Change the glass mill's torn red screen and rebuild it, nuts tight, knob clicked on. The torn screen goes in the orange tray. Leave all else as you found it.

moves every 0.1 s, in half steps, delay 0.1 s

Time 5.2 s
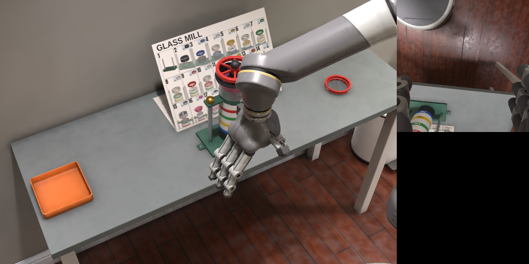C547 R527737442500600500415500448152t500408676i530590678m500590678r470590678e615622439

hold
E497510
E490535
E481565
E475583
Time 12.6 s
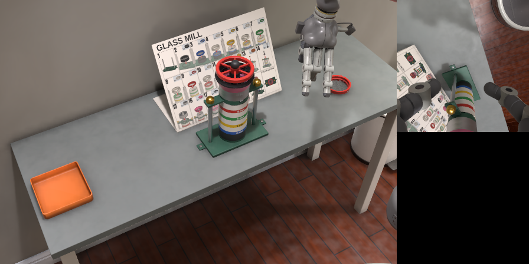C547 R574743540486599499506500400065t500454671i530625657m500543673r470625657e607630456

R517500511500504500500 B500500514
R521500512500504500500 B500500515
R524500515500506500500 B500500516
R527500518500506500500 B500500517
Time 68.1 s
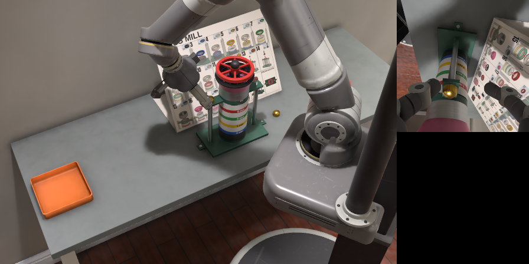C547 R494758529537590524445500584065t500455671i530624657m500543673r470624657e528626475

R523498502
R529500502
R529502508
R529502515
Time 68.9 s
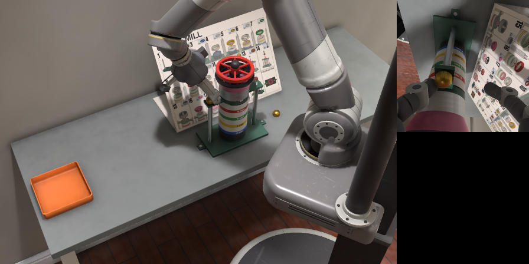C547 R501758534537590524446500584070t500450671i530624657m500543673r470624657e531625476

R519500475t500507500
R527500448t500505500
R539496439t500499500
R547496447
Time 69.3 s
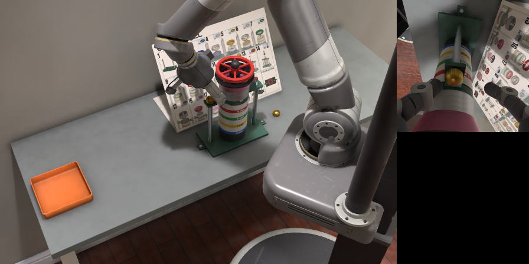C547 R506758529536590524445500584063t500457672i530624657m500543673r470624657e534623474

R528498463t500497500
R501500479
R482500491
R472500496m500499500
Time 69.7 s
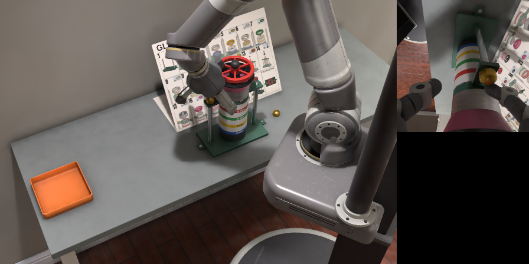C547 R512758521536590525445499584066t500455671i530624657m500544673r470624657e540620470

R470502489
R474502482m500496500
R483502475m500494500
R490502473m500492500
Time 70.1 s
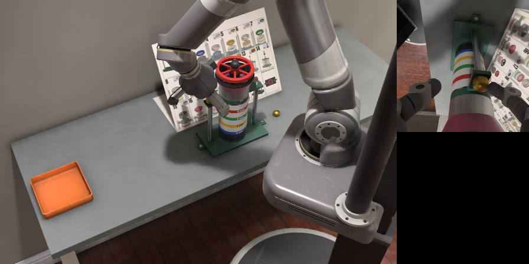C547 R506758519536590524446499584071t500455672i530624657m500549674r470624657e538621470

R492502476
R488502487m500490500
R472502524m500491499
R455502560m500497499e463522531
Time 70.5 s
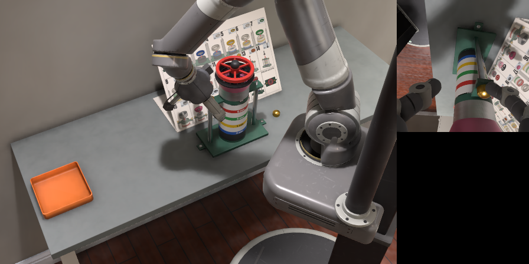C547 R503758514536590525445499584065t500455672i530624657m500543674r470624657e536621469

R452504576m500502500
R460502571m500504500
R484500545
R508498520m500502500
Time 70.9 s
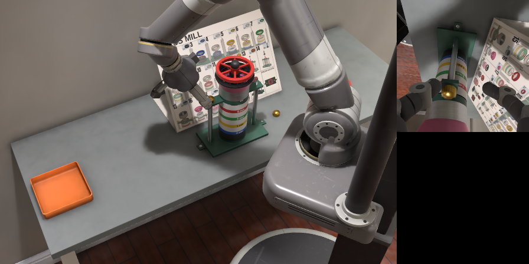C547 R494758529537590524445501584063t500455671i530624657m500541674r470624657e528627476

R521498506
R529500502
R531500509
R528502516
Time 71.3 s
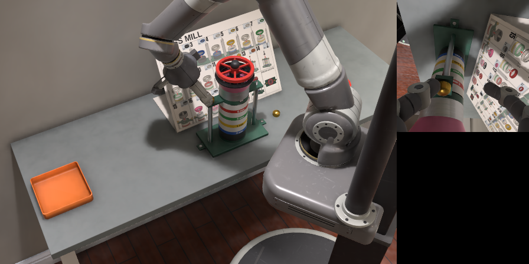C547 R496758530537590524446500584067t500453671i530624657m500543673r470624657e529626476

R522502521
R517502523t500506499
R515502518t500507499
R514500503t500508499
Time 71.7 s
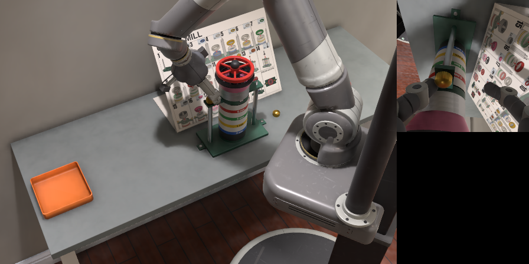C547 R501758534537590524446500584070t500450672i530624657m500543673r470624657e531625477

R518500474
R527500448t500505500
R540496440t500499500
R547496447
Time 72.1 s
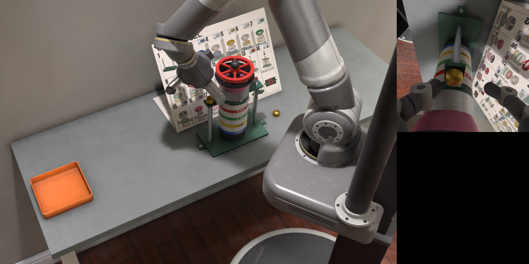C547 R506758529536590524445500584063t500457671i530624657m500543673r470624657e535623474

R526498463t500497500
R499498478
R482500491
R474502495
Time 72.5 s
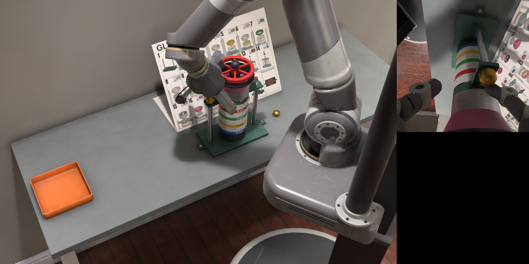C547 R511757520536590525445499584066t500455671i530624657m500545674r470624657e541620470

R470502489
R473502482m500495499
R483500475m500493499
R492500474m500492499
